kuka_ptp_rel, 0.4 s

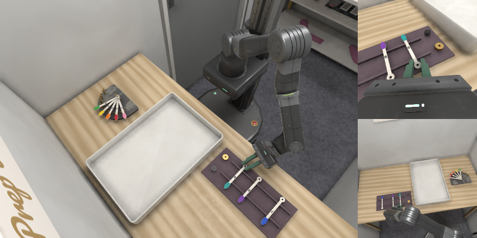R joints -62 56 76 116 -63 123, 449 413 853, 74 -30 -60, -38 -93 0, 18. Torso joints 441. Base. Camera 834 492 1864, -29 -39 -87, -73 68 -7

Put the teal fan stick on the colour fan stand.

PTP_REL {A1 0.98, A2 -5.04, A3 1.44, A4 1.55, A5 -1.62, A6 -4.38}
GRIP(0.0)
